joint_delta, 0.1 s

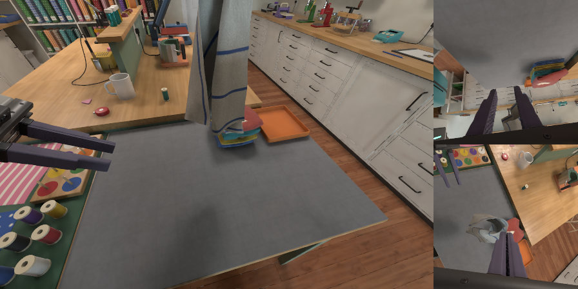R joints 143 18 -80 74 -64 102 -6, 414 -27 1309, 46 22 -86, 87 -33 37, 2. L joints 109 96 -94 127 137 -64 -49, 347 210 1027, 20 -79 -57, 97 25 0, 35. Torso joints 288. Base. Head 0 46. Camera 151 0 1258, 70 0 -72, 0 -100 0

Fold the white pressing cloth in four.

R504504492503505497565498 L500500500500500500499500 B500500500 E500501
